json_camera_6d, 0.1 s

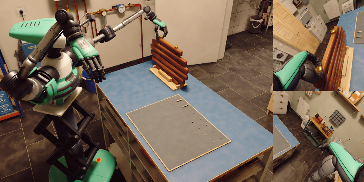R -167 -73 974, 4 81 59, 70 39 -60, 96, tips 15 -12 123, 21 106 124, 4 106 125, -13 107 122, -28 104 102. L 180 -408 1887, 6 80 59, -97 -10 22, 19, tips 15 -30 124, 24 -64 125, 6 -65 125, -10 -42 57, -22 -42 51. Base. Camera 1096, -5 -81 -58
{"right": {"position": [-0.167, -0.073, 0.974], "rotation": [0.712, -0.438, 0.549, 0.701, 0.393, -0.595], "gripper": 0.096, "thumb": [0.015, -0.012, 0.123], "index": [0.021, 0.106, 0.124], "middle": [0.004, 0.106, 0.125], "ring": [-0.013, 0.107, 0.122], "little": [-0.028, 0.104, 0.102]}, "left": {"position": [0.180, -0.408, 1.887], "rotation": [-0.236, 0.588, -0.773, -0.970, -0.097, 0.222], "gripper": 0.019, "thumb": [0.015, -0.030, 0.124], "index": [0.024, -0.064, 0.125], "middle": [0.006, -0.065, 0.125], "ring": [-0.010, -0.042, 0.057], "little": [-0.022, -0.042, 0.051]}, "base": [0.000, 0.000, 0.000]}

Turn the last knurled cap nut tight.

{"right": {"position": [-0.166, -0.073, 0.974], "rotation": [0.712, -0.438, 0.549, 0.701, 0.393, -0.595], "gripper": 0.096, "thumb": [0.015, -0.012, 0.123], "index": [0.021, 0.106, 0.124], "middle": [0.004, 0.106, 0.125], "ring": [-0.013, 0.107, 0.122], "little": [-0.028, 0.104, 0.102]}, "left": {"position": [0.181, -0.407, 1.887], "rotation": [-0.046, 0.597, -0.801, -0.998, 0.015, 0.069], "gripper": 0.021, "thumb": [0.015, -0.029, 0.124], "index": [0.024, -0.066, 0.125], "middle": [0.006, -0.066, 0.125], "ring": [-0.009, -0.041, 0.057], "little": [-0.021, -0.041, 0.052]}, "base": [0.000, 0.000, 0.000]}
